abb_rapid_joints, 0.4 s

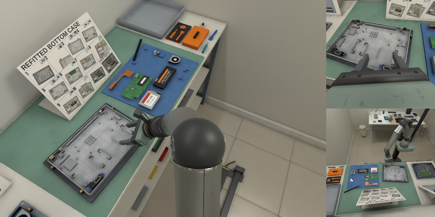R joints 60 35 5 114 80 46 42, 470 -346 80, 76 19 -62, 25 -97 1, 70. Torso joints 519. Base. Camera 136 -14 891, 26 -51 -82, -88 -47 1
MoveAbsJ [60.0,35.1,4.7,113.5,80.2,45.8,41.5], vmax, fine, tool0;
g_MoveTo 69.9;
Set_torso [518.9];
Set_base [0.0,0.0,0.0];

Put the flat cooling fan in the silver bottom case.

MoveAbsJ [60.2,35.4,4.7,113.3,80.3,46.2,41.4], vmax, fine, tool0;
Set_base [0.0,-2.6,0.0];
